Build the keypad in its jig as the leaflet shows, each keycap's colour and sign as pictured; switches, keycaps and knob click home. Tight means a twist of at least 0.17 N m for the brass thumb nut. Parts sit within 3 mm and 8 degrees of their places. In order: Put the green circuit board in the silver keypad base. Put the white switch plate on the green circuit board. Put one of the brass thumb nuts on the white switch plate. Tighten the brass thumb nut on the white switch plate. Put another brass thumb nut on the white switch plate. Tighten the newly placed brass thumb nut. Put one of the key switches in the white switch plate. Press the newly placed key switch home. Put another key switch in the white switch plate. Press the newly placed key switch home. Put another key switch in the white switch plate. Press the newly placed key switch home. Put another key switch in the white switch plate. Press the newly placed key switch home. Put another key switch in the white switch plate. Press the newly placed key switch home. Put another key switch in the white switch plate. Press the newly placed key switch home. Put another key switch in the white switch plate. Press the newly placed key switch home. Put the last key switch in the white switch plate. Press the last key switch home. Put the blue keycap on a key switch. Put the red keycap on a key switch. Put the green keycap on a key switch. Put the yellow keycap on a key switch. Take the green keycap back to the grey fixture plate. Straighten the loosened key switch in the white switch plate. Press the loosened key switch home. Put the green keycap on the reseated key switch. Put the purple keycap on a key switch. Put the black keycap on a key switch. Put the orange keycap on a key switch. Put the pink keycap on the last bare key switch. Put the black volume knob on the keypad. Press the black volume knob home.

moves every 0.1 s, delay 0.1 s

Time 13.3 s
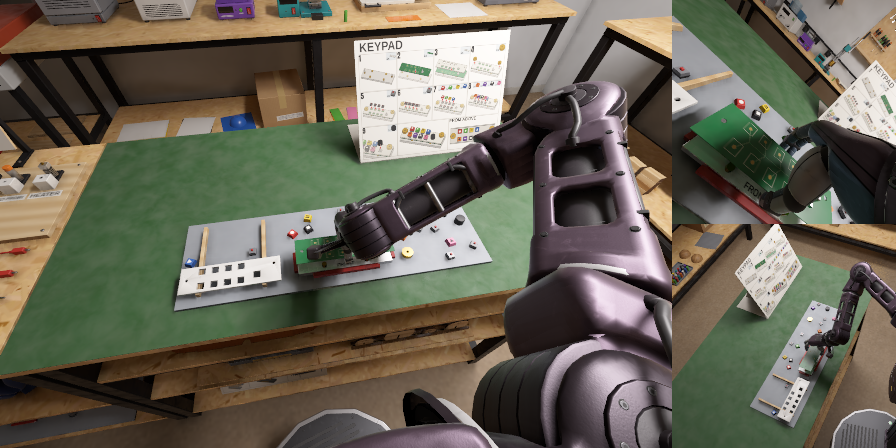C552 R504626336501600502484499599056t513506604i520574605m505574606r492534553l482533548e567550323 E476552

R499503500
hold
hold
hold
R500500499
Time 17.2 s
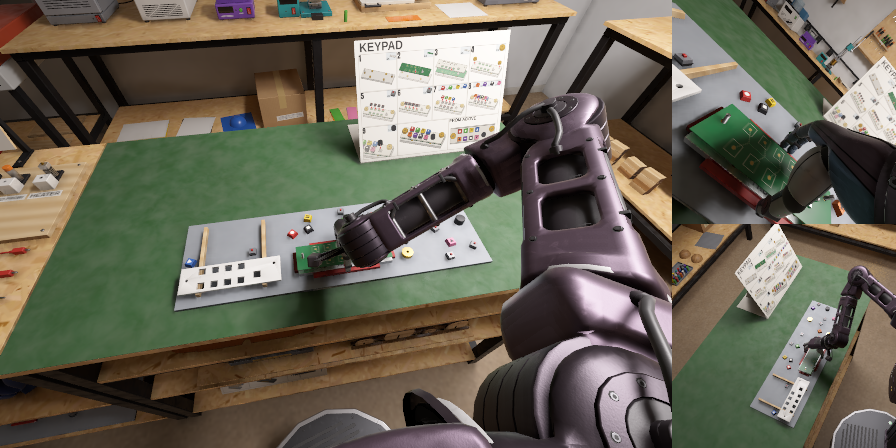C552 R504631336502600502484499599066t513500604i520578606m505579606r492534555l482533550e565553323 E476552

R491492497
R479490495e480494508
R468492492e467495512
R453494490e450497515
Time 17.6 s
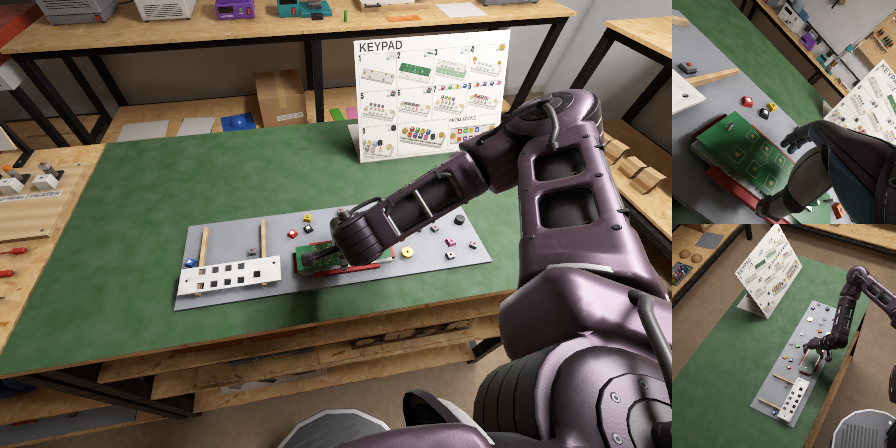C552 R500629336501600502484499599067t513500604i520579606m505579606r492534555l482533550e561552325 E476552

R443496487499500500500
R434497485499499501500
R432497484
R433497484
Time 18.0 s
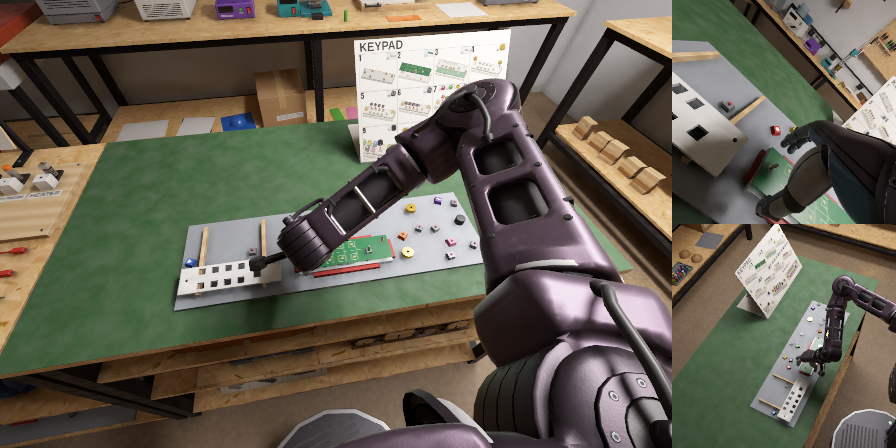C552 R480627331501600501484499599067t513500604i520579606m505579606r492534555l482533550e540553329 E476552

R437497485500500501500e416462485
R447499487e430466482
R458498491
R473501492499500500500
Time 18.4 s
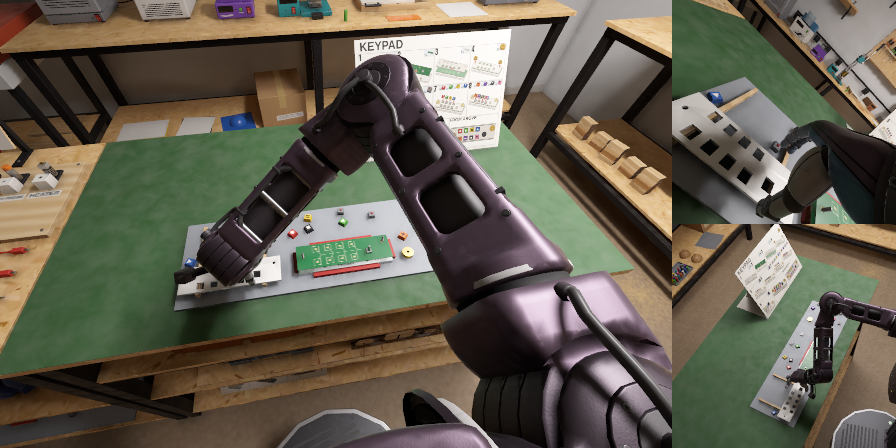C552 R456626326500600501483499599067t513500604i520579606m505579606r492534555l482533550e511543325 E476552

R485502496
R494502498
hold
hold
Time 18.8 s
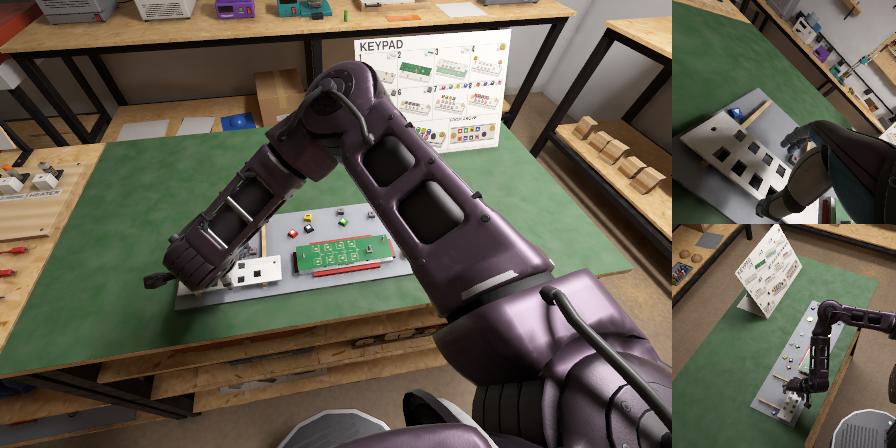C552 R448627324500600500483501599067t513500604i520579606m505579606r492534555l482533550e504545323 E476552

hold
hold
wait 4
R498505499
R497509498
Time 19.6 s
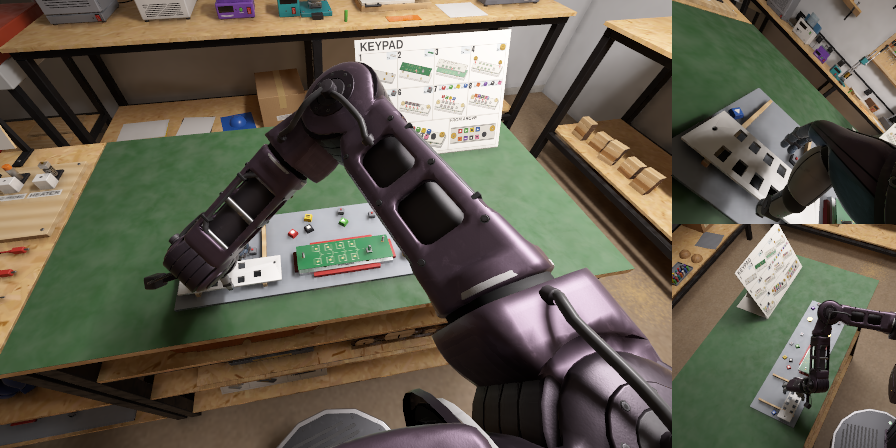C552 R448627324500600500483500599067t513500604i520579606m505579606r492534555l482533550e504545323 E476552

R497512498
R498510498
R499508498
R499505498
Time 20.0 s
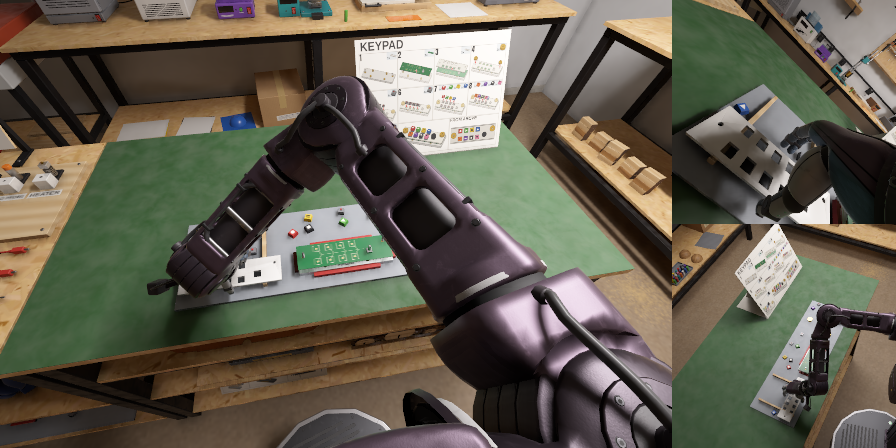C552 R447631323500600500483501599067t513500604i520579606m505579606r492534555l482533550e503549322 E476552

hold
hold
R500500500
hold
hold
